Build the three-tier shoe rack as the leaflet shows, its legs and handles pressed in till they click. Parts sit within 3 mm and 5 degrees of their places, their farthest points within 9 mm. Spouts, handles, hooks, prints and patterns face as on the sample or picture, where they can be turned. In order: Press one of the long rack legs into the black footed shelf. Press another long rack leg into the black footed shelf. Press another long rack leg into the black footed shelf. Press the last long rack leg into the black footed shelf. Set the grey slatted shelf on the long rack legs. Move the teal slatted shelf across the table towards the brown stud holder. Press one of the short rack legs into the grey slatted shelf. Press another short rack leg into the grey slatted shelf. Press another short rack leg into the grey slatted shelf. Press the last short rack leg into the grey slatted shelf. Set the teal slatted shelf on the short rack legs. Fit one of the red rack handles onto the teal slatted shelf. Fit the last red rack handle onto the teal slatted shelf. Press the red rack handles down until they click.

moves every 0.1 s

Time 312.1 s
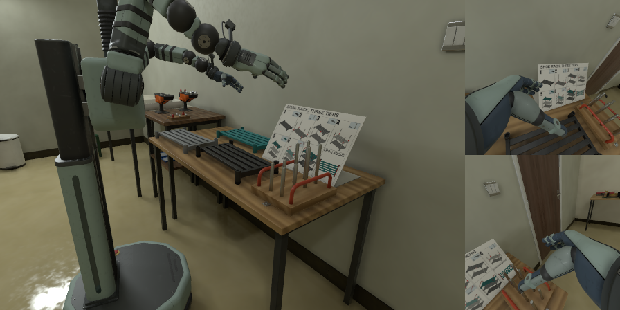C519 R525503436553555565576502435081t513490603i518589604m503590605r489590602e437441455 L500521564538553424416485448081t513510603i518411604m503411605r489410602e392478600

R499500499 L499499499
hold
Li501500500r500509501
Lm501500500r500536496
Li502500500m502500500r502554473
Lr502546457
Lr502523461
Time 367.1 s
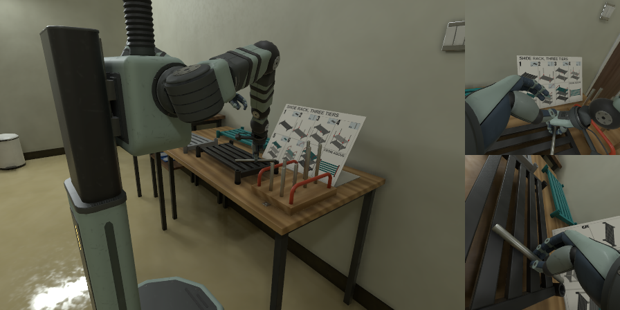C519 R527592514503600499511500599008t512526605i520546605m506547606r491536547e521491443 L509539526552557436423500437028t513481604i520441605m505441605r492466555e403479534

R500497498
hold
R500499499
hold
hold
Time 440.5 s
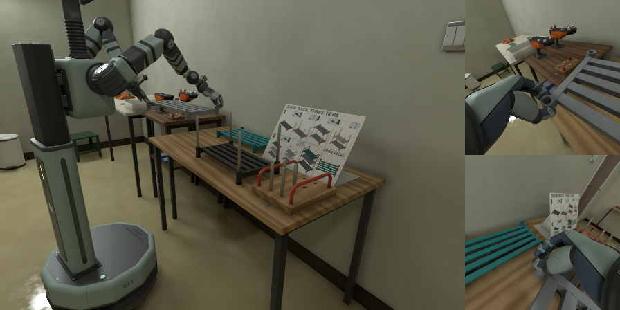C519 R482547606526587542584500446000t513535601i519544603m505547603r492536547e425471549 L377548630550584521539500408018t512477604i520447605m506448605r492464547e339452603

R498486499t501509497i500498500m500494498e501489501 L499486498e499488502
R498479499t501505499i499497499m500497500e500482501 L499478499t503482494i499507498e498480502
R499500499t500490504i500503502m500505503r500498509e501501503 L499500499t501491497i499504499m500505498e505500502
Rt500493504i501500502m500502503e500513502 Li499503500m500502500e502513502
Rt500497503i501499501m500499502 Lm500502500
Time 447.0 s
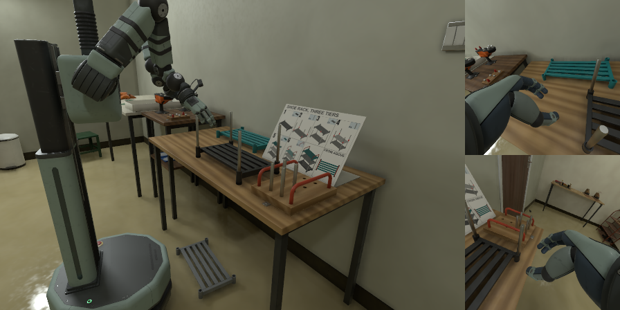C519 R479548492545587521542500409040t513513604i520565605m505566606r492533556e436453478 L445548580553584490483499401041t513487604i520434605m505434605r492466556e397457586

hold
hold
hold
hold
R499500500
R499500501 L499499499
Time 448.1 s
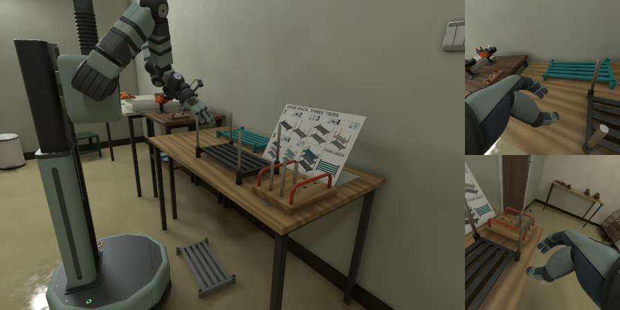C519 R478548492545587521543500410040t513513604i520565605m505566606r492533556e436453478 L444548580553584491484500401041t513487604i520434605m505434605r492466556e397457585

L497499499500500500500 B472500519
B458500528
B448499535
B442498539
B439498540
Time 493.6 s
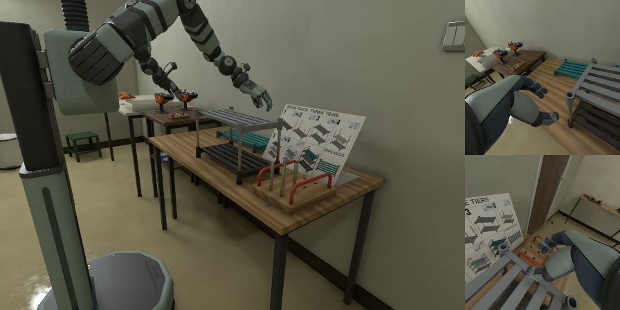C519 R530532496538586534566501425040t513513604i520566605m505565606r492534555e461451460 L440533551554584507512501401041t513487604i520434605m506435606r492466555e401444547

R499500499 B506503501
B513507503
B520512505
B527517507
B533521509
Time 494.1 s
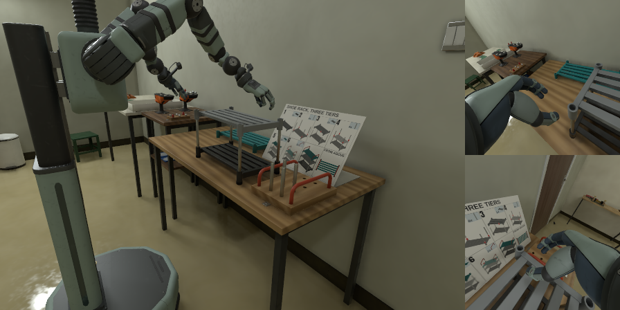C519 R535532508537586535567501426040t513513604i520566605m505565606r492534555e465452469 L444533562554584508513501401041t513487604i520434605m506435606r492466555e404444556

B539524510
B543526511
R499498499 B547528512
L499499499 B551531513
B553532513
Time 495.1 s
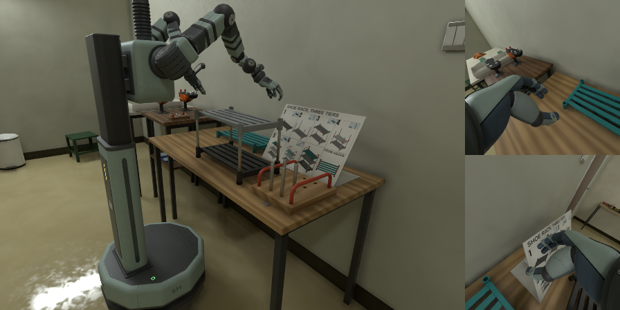C519 R556532581534586538574501432040t513513604i520566605m505565606r492534555e490451533 L460533626553584513522501403041t513487604i520434605m506435606r492466555e421444614

B547528512
B542526511
B536523509
B531519508
B526515506
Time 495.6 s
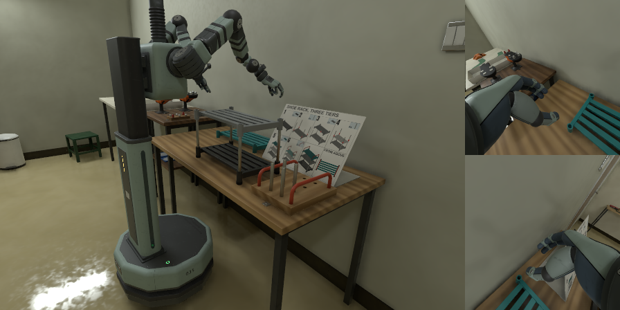C519 R562532609533586539576501435040t513513604i520566605m505565606r492534555e498451561 L465533651553584515526501403041t513487604i520434605m506435606r492466555e426444638

B519511504
B512507503
hold
hold
hold
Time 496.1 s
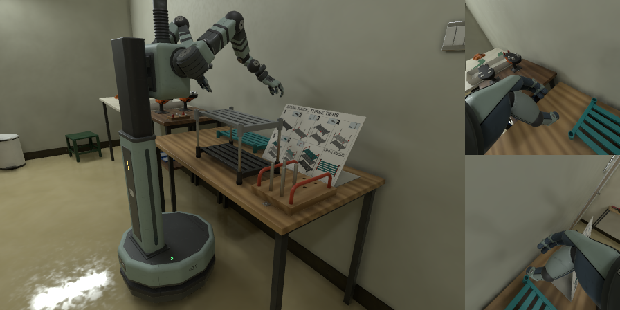C519 R563532614532586540577501436040t513513604i520566605m505565606r492534555e500451567 L466533655553584515527501404041t513487604i520434605m506435606r492466555e428444645

hold
hold
hold
hold
hold
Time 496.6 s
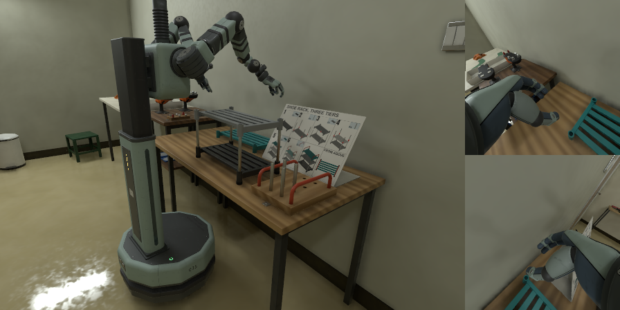C519 R564532614532586539577501436040t513513604i520566605m505565606r492534555e500451568 L466533655553584515527501404041t513487604i520434605m506435606r492466555e428444645

hold
hold
R500512497500501500500 L500512499500501500500e511504494
R502526495 L501526500e524508485
R503540492500502500500 L502540500500502500500e536516478
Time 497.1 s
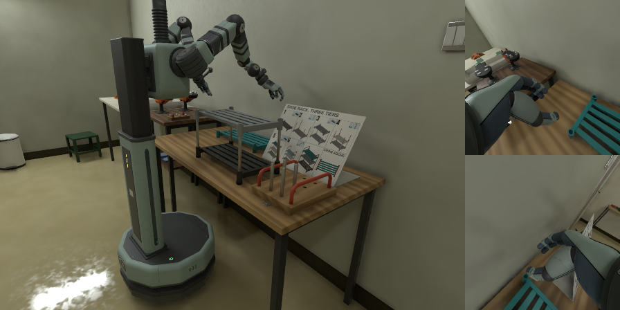C519 R564539613533586539576501435040t513513604i520566605m505565606r492534555e502454569 L466540655553584515526501403041t513487604i520434605m506435606r492466555e433445641

R504547490500503500500 L503547499500503500500e542526476
R504553488500503500500 L503552499500503500500e543540484
R504553489499502500500 L502552500499503500500
R502554489499503500500 L501554500499503500500
R502551490500503500500 L501551500500503500500
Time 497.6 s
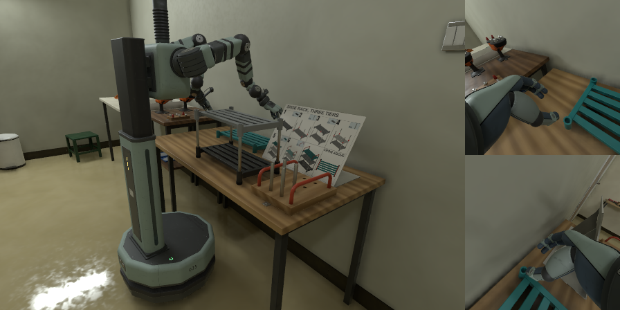C519 R567568607534587536572500431040t513513604i520566605m505565606r492534555e508473575 L468568656554584511520500402041t513487604i520434605m506435606r492466555e452467635

R502547490500502500500 L501547499500502500500
R503540491500502500500 L501540499500502500500
R501533492500502500500 L501532499500502500500
R501525494 L500525500
R500513497 L499514500
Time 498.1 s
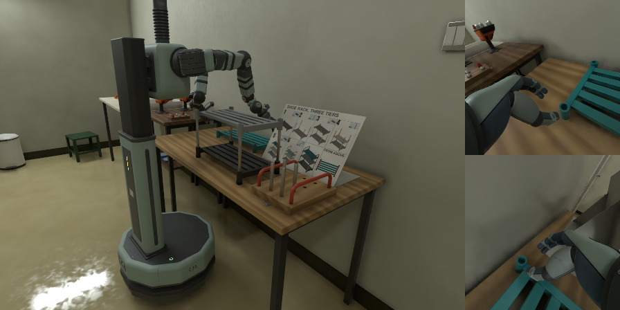C519 R568587604535587535570500429040t513513604i520566605m505565606r492534555e511490577 L469587655554584509517500401041t513487604i520434605m506435606r492466555e458487635

L499504499
R499499499
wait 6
R499499500 L499500500
hold
hold
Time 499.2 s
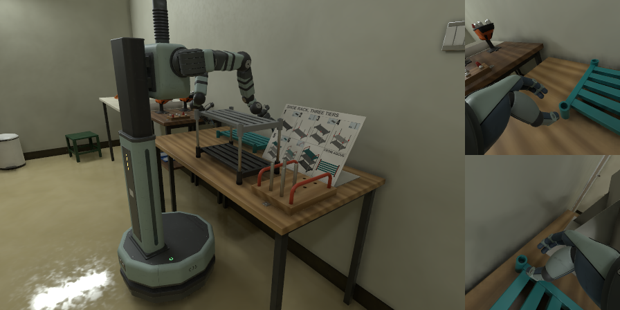C519 R568587604535587535570500429040t513513604i520566605m505565606r492534555e511492577 L469587656554584509517500401041t513487604i520434605m506435606r492466555e458489635

R499499500
hold
R499500500 L500500500
R503508503500501500500 L505508500500501500500
R506516507 L511517501e495515512
R508521509500501499500 L515521501e494520517
R509521509t500502500i500498500m500497500 L514522502t500498500i500502500m500503500
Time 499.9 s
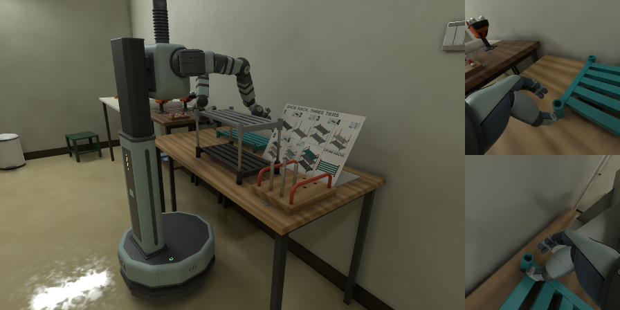C519 R571593606536587535569500428040t513513604i520566605m505565606r492534555e509500578 L473593656554584509516500401041t513487604i520434605m506435606r492466555e456494639

R507517507t500505500i500495500m500494500 L511518501t500495500i500505500m500506500
R505512504 L508513500t500495500i500505500
R501506501500500500500t500505500i500495500m500494500 L504506500t500495500i500505500m500506500
R499501500t500504500i500495500m500494500 Lt500496500i500506500m500506500
Rt500504500i500495500m500494500 Lt500496500i500506500m500506500
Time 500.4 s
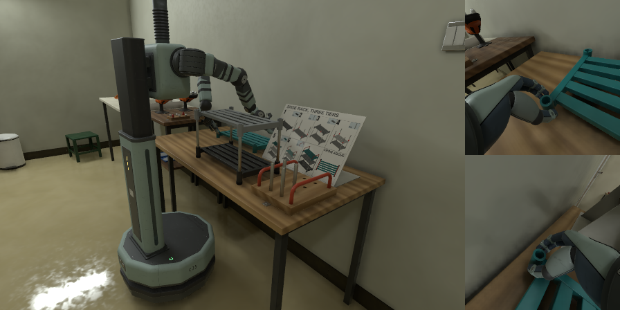C519 R574599609536587535569500428028t513518604i520559605m505558606r492534555e506510578 L477600657554584509516500401028t513482605i520440606m506443606r492466555e456499639

Rt500504500i500494500m500494500 Lt500496500i500506500m500506500
Rt500504500i500494500m500494500 Lt500496500i500506500m500506500
Rt500499500i500494500m500498499 Lt500498500i500502500m500506500
Rt500499500i500494500m500499499 Lt500495499i500503499m499503498
Lt501488497i499505498m499504497r500500498
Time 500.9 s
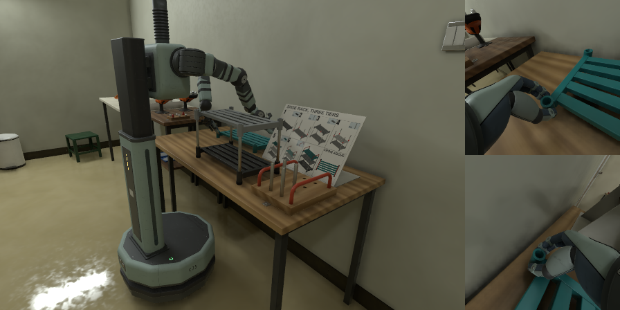C519 R574599609536587534569500428021t513519605i520552606m505553606r492534555e506510578 L477599657554584509516500401021t513480605i520446606m506449606r492466555e456499639

Rt500508498i500497498m500495498 Lt501482494i499508497m499507495
Rt501514497i499495498m500492498r500500497 Lt501482494r500500497
Rt500510498i499497498m500495498 Lt501482495i499509498m500509497
Rt501511498i499496498m499495498 Lr500500498
Rt501512497i499495498m499494497r500500498 Li499509497r500500498
Rt501513497i499494498m499493497r500500498 Lm499509496r500500498
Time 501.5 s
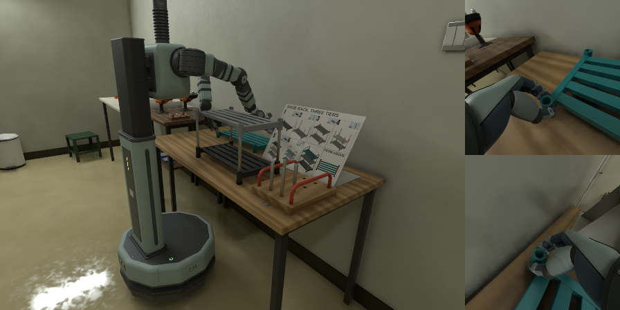C519 R574599609536587534569500428017t513521604i520551605m505552605r492534552e506510578 L477599657554584509516500401018t513478604i520446605m506448606r492466551e456499639

R499497499r500500498 L499497499
R499487499r500500498 L499488499r500500498
R499475499t501513496i499493498r500500498 L499476499
R499463500t502514496m500492497r500500498 L498465498
R498456499t502515496i499492498r500501498 L497457498r500499498
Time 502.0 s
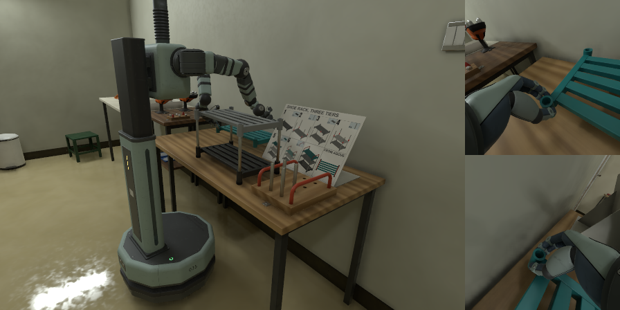C519 R574588609536587535569500428017t512522604i520551605m505552605r492534549e508500579 L477588657554584509516500401018t513478605i520446605m505449605r492466549e456491639

R498452498t502517495i499491497m500491496 L497453498
R497452498 L497453498
R498452498r500501499 L497453498
R498452498i498492497 L497452498m500508497r500499499
R497452498 L496453498
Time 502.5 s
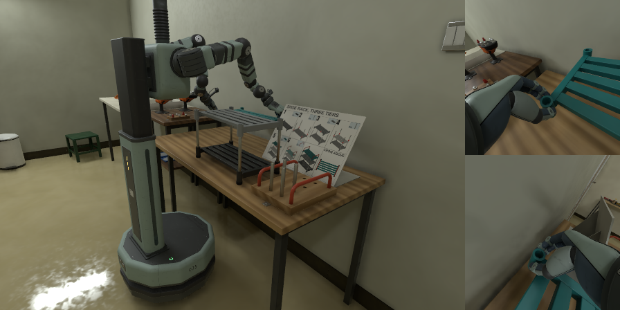C519 R573563608536587535569500428017t512522604i520551605m505551605r492536547e509477575 L476563656554584509516500401018t513478605i520447605m505449605r492464547e450467639

R497452498 L496452498
R497453497 L496453497
R497452497 L496453497
R497455497 L496456497
R498459498 L497459498500501500500e466472503
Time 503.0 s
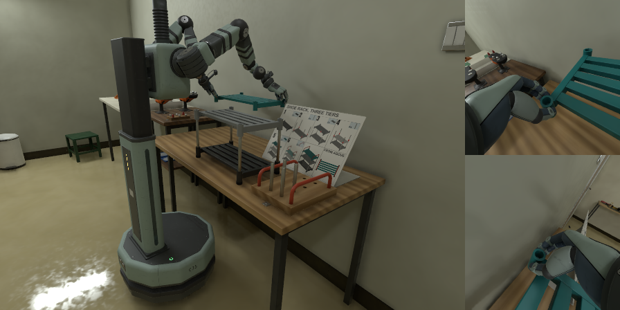C519 R571539607536587535569500428017t512522604i520551605m505551605r492536547e506458569 L475539655554584509516500401018t513478605i520447605m506449606r492464547e435444637

R498465498 L497465499e469478504
R498472499 L497472499e475484502
R499483499 L498484499e486492501
L499493499e494498501
hold
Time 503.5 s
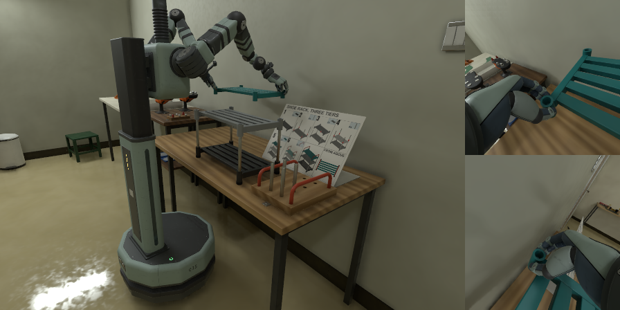C519 R571529607536587534569500428017t512522604i520550605m505551605r492536547e503451566 L474530655554584508516500401018t513478605i520447605m506449605r492464547e424437638

hold
hold
B495503500
B487509500
B478515499
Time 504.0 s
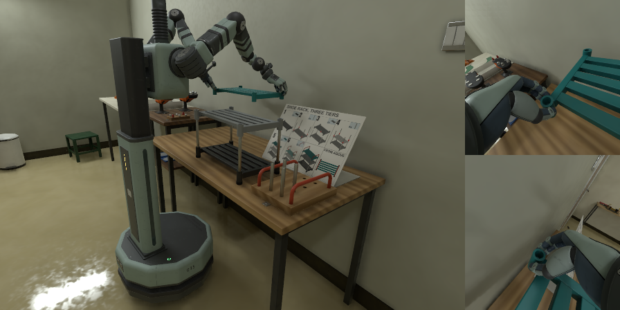C519 R568530606536587534569500428017t512522604i520550605m505551605r492536547e500451565 L472530654553584508516500401018t513478605i520447605m506449605r492464547e421437637

B470521498
B461526498
B455530499
B450533499
B446537498
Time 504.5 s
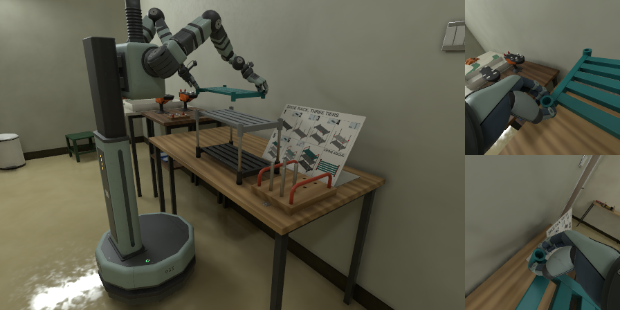C519 R540529602536587534569500427017t512522604i520550605m505551605r492536547e475451562 L444530651554584508515500401018t513478605i520447605m506449605r492464547e396436635

B444538497
B445538498
B445537498
B447536498
B451533498
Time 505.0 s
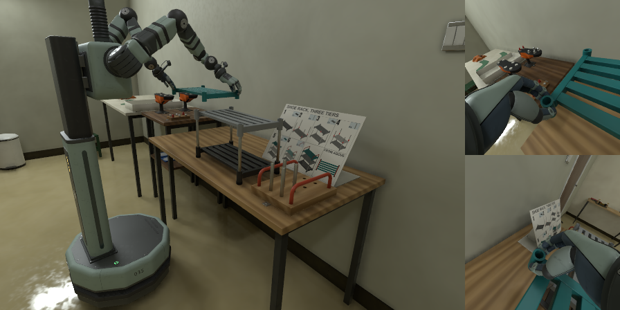C519 R504529598537587534568500427017t512522604i520550605m505551605r492536547e439452558 L409530647554584508514500401018t513478605i520447605m506449605r492464547e361437631

B457529498
B463525498
B470520499
B479514500
B489508500
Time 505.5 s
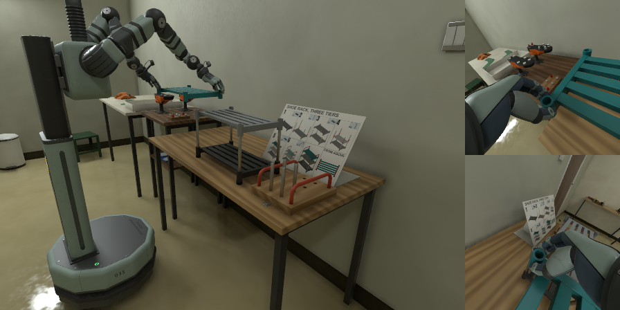C519 R484529596537587534568500426017t512522604i520550605m505551605r492536547e418452556 L389530645554584507514500401018t513478605i520447605m506449605r492464547e340437629

hold
hold
Rt503518495i499493498m500491496
hold
hold
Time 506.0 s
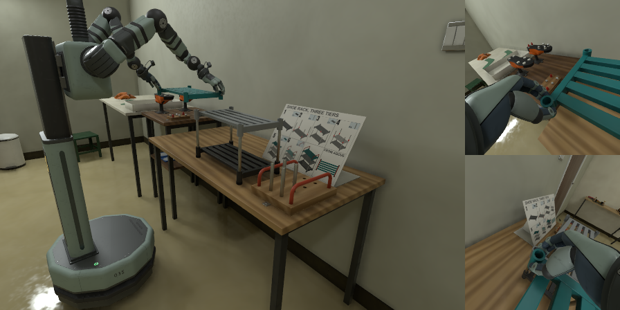C519 R485530595537587534568500426017t512522604i520551605m506551605r492536547e417452555 L390530645554584507514500401018t513478605i520447605m506449605r492464547e339437629

hold
hold
hold
hold
L499499499
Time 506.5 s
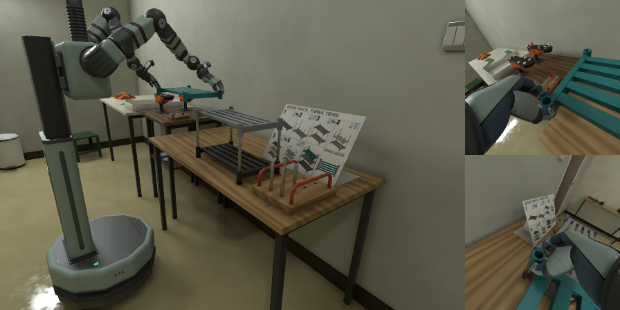C519 R485529596537587534568500426017t513521604i520551605m506551605r492536547e416452555 L390530645554584507514500401018t513478605i520447605m506449605r492464547e339437629

R497504500 L497504500
R494515503 L494515503
R492528506 L492529507
R491539509 L491540510
R490545511 L491545512t500481494i499507498
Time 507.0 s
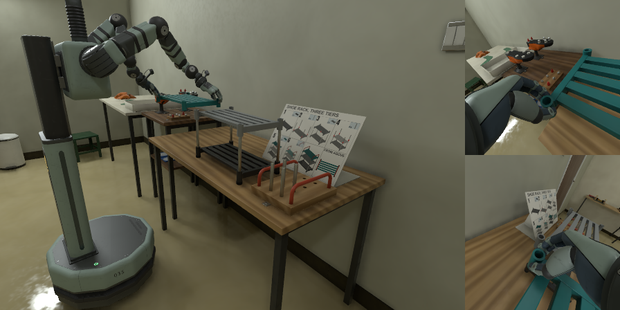C519 R482543599537587534568500426017t513522604i520551605m506551605r492536547e418458560 L387544649554584507514500401018t513478605i520447605m506449606r492464547e347444632

R488548511 L489547512
R487547510 L488547511e523546519
R488547509500501500500 L489548510e519548519
R490548508 L491549509
R493549506 L493549506
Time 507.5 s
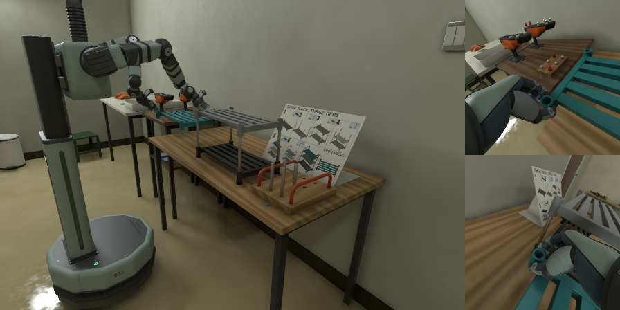C519 R477570605537587533567500426017t513522604i520551605m506551605r492536547e418479570 L382571655554584507513500401018t513478604i520446605m506449606r492464547e360469640

R495548502 L496548502
R497546499 L498546500
R498542499 L499542498
R498537499 L499536498
R498529499 L499528498
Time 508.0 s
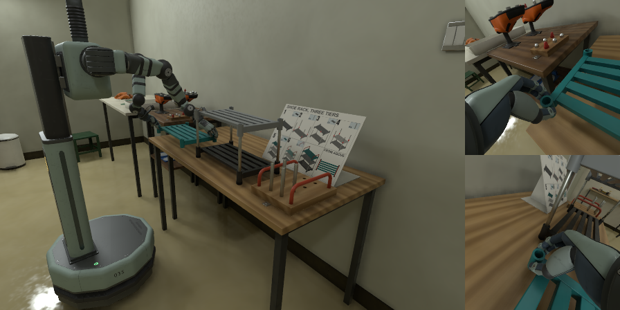C519 R476593605537587533567500426017t513522604i520551606m506551605r492536547e416501574 L381593655554584508513500401018t513478604i520446605m506449606r492464547e365492640

R498521498 L499521499
R499512498 L500513498
R499505499 L499506498
hold
R499498499
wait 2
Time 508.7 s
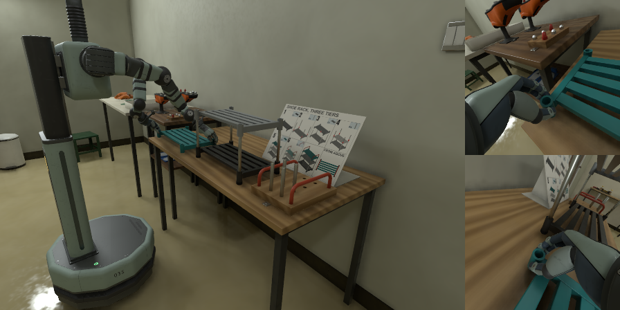C519 R476598605537587533567500426017t513522604i520551606m506551605r492536547e414509573 L381599655554584507513500401018t512478604i520446605m506448606r492464547e365498640

hold
L500498498
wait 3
R499499499 L500500498
R499500499t503513497i499494498m499492497 L500501498t501486496i499506499m499507497
R499501499t501504499i500498499m500497499 Lt500495499i500502500m500502499
R498501499t500499500i500501500m500501500 L499500499t500501500i500500499m500499500
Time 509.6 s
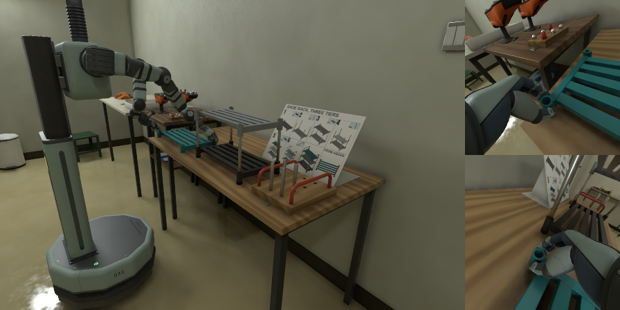C519 R477599605537587533567500426018t513522604i520552606m506552606r492536547e414510573 L382599655554584507513500401020t512478604i520445606m505448606r492464547e365499640

L499500499i500500499
Rt500499500 Lt500501500i500499500
Rt500499500i500501500m500500499 Lt500501500i500499500m500499500
Rt500497500i500503500m500502500 Lt500503500i500497500m500497500
Rt500493499i499509499m500508499r500499502 Lt500506500i500493500m500491499r500501502
R499497499t500490500i499511500m500512500r500499504 L499498499t500508500i500489500m500487499r500501504
R499486498i500510500r500499504 L498490499t500506500i500493500m500490499r500500505
